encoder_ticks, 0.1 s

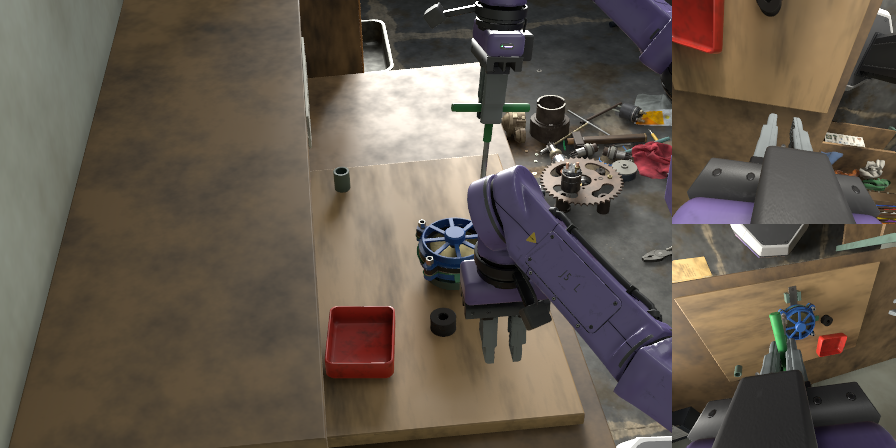R joints 123 57 93 117 -21 -115 -82, 395 -149 239, 11 22 -97, -12 97 21, 11. L joints 112 59 87 120 -31 -121 16, 415 201 131, 0 0 -100, -100 -5 0, 21. Torso joints 607. Base. Camera 538 1027 982, 6 -78 -62, -100 -1 -7
3444,2692,3112,3384,1807,741,1115,11,3318,2716,3037,3410,1691,673,2234,21,607,0,0,2048

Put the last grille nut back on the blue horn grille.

3424,2702,3106,3400,1783,761,1103,0,3318,2716,3036,3411,1691,673,2235,21,607,0,0,2048
